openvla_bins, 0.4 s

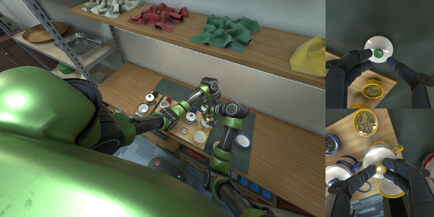R 295 82 719, 1 53 85, 67 62 -39, 10, tips 0 -14 145, 12 13 146, -12 13 146. L 353 -32 852, 0 51 86, 100 8 -5, 24, tips 0 20 145, 12 -21 146, -12 -20 146. Base. Camera 1630, 0 -51 -86

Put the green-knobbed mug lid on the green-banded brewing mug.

128 133 135 127 129 127 0 128 128 128 128 128 128 128 128 128 128 136 141 128 128 128 44 128 129 128 128 129 128 128 129 128 128 128 128
